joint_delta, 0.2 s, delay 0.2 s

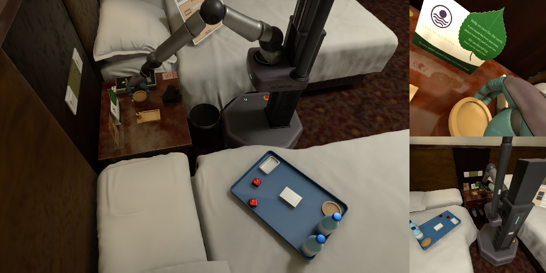R joints -12 59 -12 72 14 13 0, 739 52 599, 0 0 -100, 100 -6 0, 69, tips 15 5 124, 24 88 125, 6 89 125, -10 43 56, -22 41 51. Torso joints 433. Base. Camera 476 1063 1546, -5 -59 -80, -100 9 -1

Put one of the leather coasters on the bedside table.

R507526504487501484500485t501512500i499494500m500494500r500499500l500500500 B500500500
